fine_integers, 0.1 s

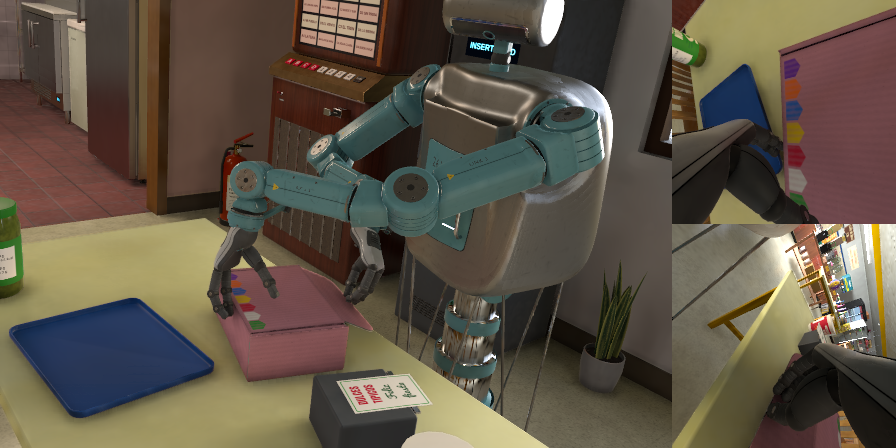R 320 7 75, 41 0 -91, 1 100 0, 12, tips 15 33 124, 21 60 125, 4 61 125. L 558 72 115, -25 55 -80, -63 53 56, 92, tips 15 6 124, 21 -100 125, 4 -101 126. Base. Camera 879 1112 667, -39 -86 -34, -92 38 10
31964,663,7459,105,27173,7,1229,1467,3329,12434,2116,5998,12535,433,6118,12533,55815,7219,11513,11320,-27335,-9913,9196,1512,641,12419,2128,-10042,12541,391,-10068,12554,0,0,0

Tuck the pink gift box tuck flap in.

32474,640,5261,89,27194,1,1266,1530,3301,12445,2119,6007,12539,431,6165,12545,55822,7203,11469,11321,-27334,-9900,9183,1503,667,12441,2094,-10012,12574,387,-10051,12555,0,-2,-1
